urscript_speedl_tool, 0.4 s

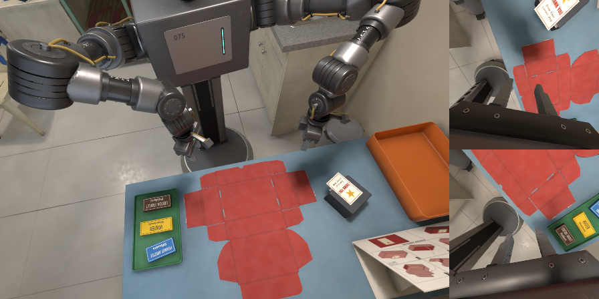R -148 702 390, 5 100 6, -28 7 -96, 45. L 246 713 423, -5 100 -5, -28 -6 -96, 45. Base. Camera 1717, -5 87 49, 100 6 0

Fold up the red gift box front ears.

speedl(in_tool([-0.009, 0.039, 0.202, -0.02, 0.08, 1.69]), a=5) # right
rq_move(151) # right
speedl(in_tool([-0.062, -0.018, 0.190, 0.00, -0.08, 1.68]), a=5) # left
rq_move(151) # left
set_base([0.000, 0.000, 0.000])
